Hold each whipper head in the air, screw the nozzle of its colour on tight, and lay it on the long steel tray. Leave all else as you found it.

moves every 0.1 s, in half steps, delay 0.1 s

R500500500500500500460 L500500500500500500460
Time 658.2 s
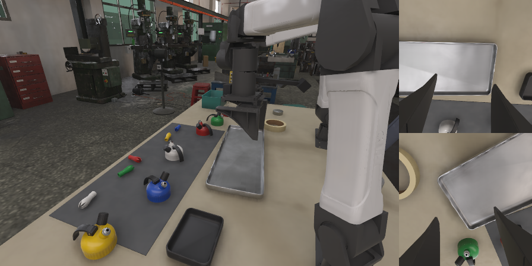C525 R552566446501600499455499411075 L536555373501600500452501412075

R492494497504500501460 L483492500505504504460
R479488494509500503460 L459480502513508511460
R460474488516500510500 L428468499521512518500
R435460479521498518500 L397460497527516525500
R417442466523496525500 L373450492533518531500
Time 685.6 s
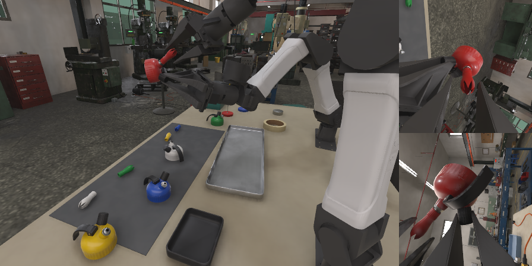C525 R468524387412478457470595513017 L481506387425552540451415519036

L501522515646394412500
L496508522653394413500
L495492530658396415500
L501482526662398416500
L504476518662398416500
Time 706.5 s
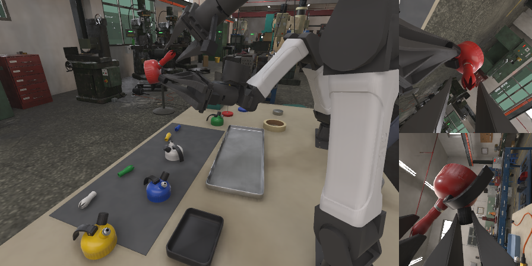C525 R468525387412479457470595513017 L479506387425552541435431469036

hold
L509516510
hold
L504512508507496492478
L495496496480518514500
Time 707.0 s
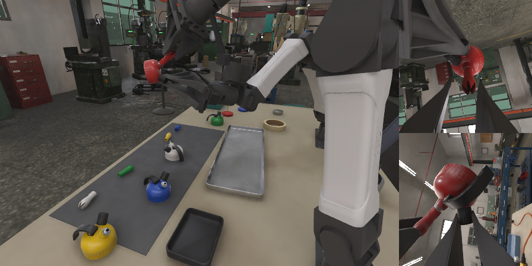C525 R468525387412479457470595513017 L479506387425552540437463432034

L490480486452544538500
L493476489419564558500
L498468493395578573500
L503466497380586580500
L507470498375588580500
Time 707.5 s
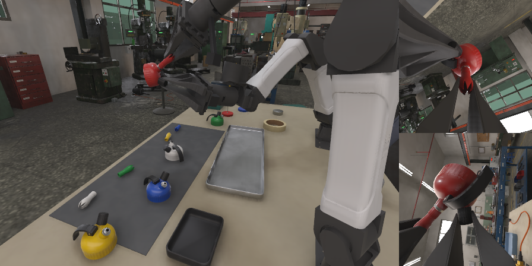C525 R468526386412481456473595514017 L479507386425551542434435462017

L508478496395572566500
L508482495424552547506
L508484496
hold
L508486496484512514500
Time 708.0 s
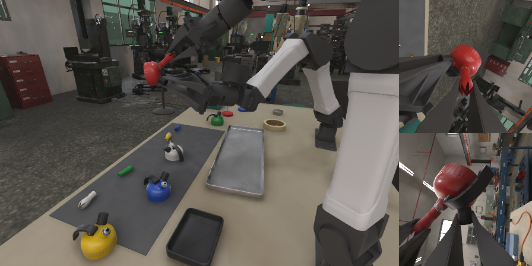C525 R468526386412480456472595514017 L479507386425551543452414518017

L506486496
hold
hold
R506476496499498508500 L503492497499502504519
R507470498497500508500 L503496499502500501500
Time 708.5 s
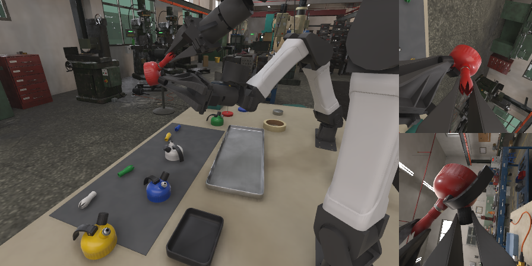C525 R468526386412480456472595514017 L479507386425551543454414522019

R510476508492502499500 L502498501
R517488519486506486500 L503494497504498499500
R532514531476512466500 L516482485504496499500
R555540548465518443500 L531466468505494498500
R593558567454528426500 L547454459
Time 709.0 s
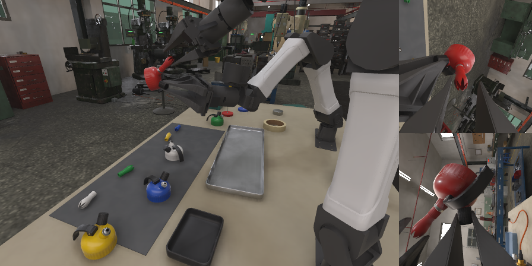C525 R469530388410487458481597511017 L479507386425551543454414522036

R628570587448538415500 L557440453
R653580606443550409500 L554430456509494503500
R665592621444560408500 L543432462511496504500
R669602633446572408500
R671610640450582410500 L515468476
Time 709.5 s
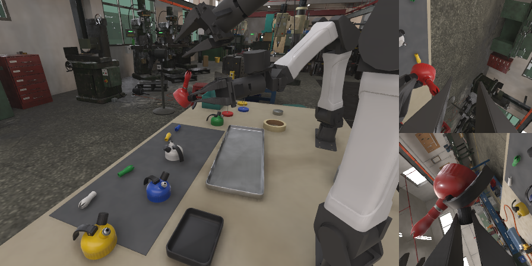C525 R490542402405521475526595484017 L487501383426550544454414520036

R672614641455588412500
R676610638460594417500 L508484484
R679602639466600424500
R681592635471602432500
R672582626480600444500
